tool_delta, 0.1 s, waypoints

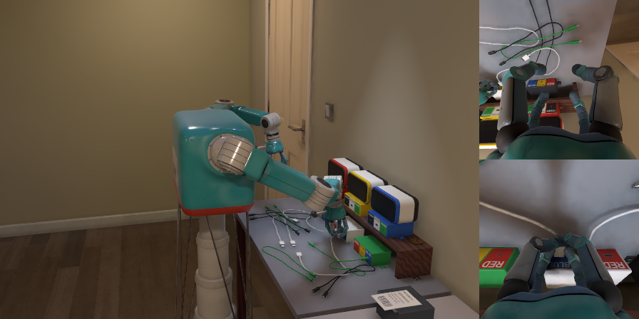R 377 787 1680, 11 99 2, 52 -7 85, 9, tips 0 -4 121, 8 0 123, 0 19 123, -18 0 123. L 164 599 1992, 15 99 2, -77 10 63, 55, tips 0 34 123, 34 0 123, 0 -34 123, -34 0 123. Base. Camera 816, 0 27 96, 100 1 0

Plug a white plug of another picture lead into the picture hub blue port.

R498502499499499500544t500468502i528500500m500516500r483500500 L500500500500500500499t500501500i501500500m500499500r500500500 B500500501
